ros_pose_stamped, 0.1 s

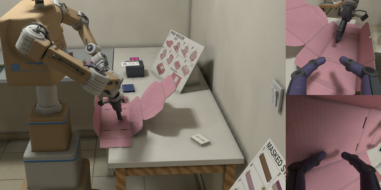R 356 19 28, 15 50 -85, -8 87 49, 32, tips 0 -23 145, 0 25 147. L 314 186 95, 35 -83 -44, -92 -39 0, 30, tips 0 21 145, 0 -25 147. Base. Camera 413 -1844 960, 3 91 -41, 100 -4 -1
right_pose: {position: {x: 0.3556, y: 0.0187, z: 0.0282}, orientation: {x: -0.018, y: 0.963, z: 0.257, w: 0.083}}
right_gripper: {position: 0.0321}
right_thumb: {thumb_x: 0.0000, thumb_y: -0.0234, thumb_z: 0.1446}
right_index: {index_x: 0.0000, index_y: 0.0253, index_z: 0.1470}
left_pose: {position: {x: 0.3137, y: 0.1865, z: 0.0947}, orientation: {x: 0.708, y: -0.470, z: 0.439, w: 0.293}}
left_gripper: {position: 0.0297}
left_thumb: {thumb_x: 0.0000, thumb_y: 0.0214, thumb_z: 0.1448}
left_index: {index_x: 0.0000, index_y: -0.0248, index_z: 0.1467}
base: {forward: 0.0000, left: 0.0000, turn_left: 0.000}

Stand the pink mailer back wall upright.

right_pose: {position: {x: 0.3508, y: 0.0168, z: 0.0187}, orientation: {x: -0.017, y: 0.963, z: 0.257, w: 0.077}}
right_gripper: {position: 0.0511}
right_thumb: {thumb_x: 0.0000, thumb_y: -0.0428, thumb_z: 0.1481}
right_index: {index_x: 0.0000, index_y: 0.0252, index_z: 0.1470}
left_pose: {position: {x: 0.3508, y: 0.2221, z: 0.0762}, orientation: {x: 0.702, y: -0.479, z: 0.435, w: 0.299}}
left_gripper: {position: 0.0334}
left_thumb: {thumb_x: 0.0000, thumb_y: 0.0249, thumb_z: 0.1457}
left_index: {index_x: 0.0000, index_y: -0.0256, index_z: 0.1469}
base: {forward: -0.0001, left: -0.0001, turn_left: 0.000}
